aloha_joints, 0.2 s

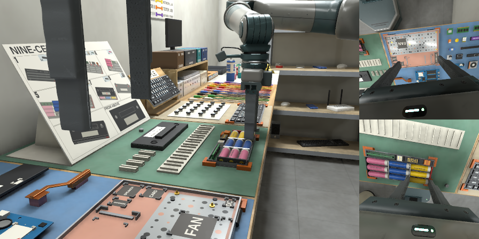R joints 97 20 -101 128 -91 79 110, 416 -28 34, 0 0 -100, -4 -100 0, 65. L joints -26 123 24 100 118 -80 22, 530 496 214, 0 0 -100, 0 100 0, 128. Torso joints 601. Base. Camera 376 781 277, 27 -93 -26, -96 -28 -1
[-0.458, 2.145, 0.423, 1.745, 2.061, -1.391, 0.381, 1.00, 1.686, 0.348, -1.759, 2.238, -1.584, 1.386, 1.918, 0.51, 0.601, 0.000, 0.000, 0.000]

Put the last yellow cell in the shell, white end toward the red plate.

[-0.458, 2.145, 0.423, 1.745, 2.061, -1.391, 0.381, 1.00, 1.687, 0.339, -1.762, 2.234, -1.583, 1.392, 1.923, 0.62, 0.601, 0.000, 0.000, 0.000]
